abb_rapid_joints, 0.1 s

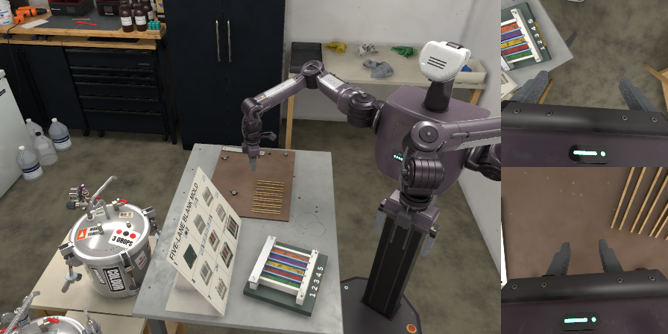R joints 83 116 -103 94 -71 2 108, 200 -628 68, -1 0 -100, 64 77 0, 43. L joints 146 14 -132 84 -76 56 146, 511 123 403, 0 0 -100, 0 100 0, 110. Torso joints 938. Base. Camera 1259 276 1162, -59 -51 -62, -65 76 -1
T_ROB_R: MoveAbsJ [83.2,115.6,-103.2,94.0,-70.7,1.5,108.3], vmax, fine, tool0;
T_ROB_R: g_MoveTo 43.3;
T_ROB_L: MoveAbsJ [146.1,13.8,-131.7,83.6,-76.4,55.7,145.7], vmax, fine, tool0;
T_ROB_L: g_MoveTo 110.0;
Set_torso [938.2];
Set_base [0.0,0.0,0.0];

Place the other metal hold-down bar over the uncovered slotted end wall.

T_ROB_R: MoveAbsJ [80.7,117.5,-103.5,83.6,-69.1,6.6,105.3], vmax, fine, tool0;
T_ROB_L: MoveAbsJ [146.2,13.7,-131.7,83.5,-76.5,55.8,145.6], vmax, fine, tool0;
Set_base [-0.1,-0.1,0.0];
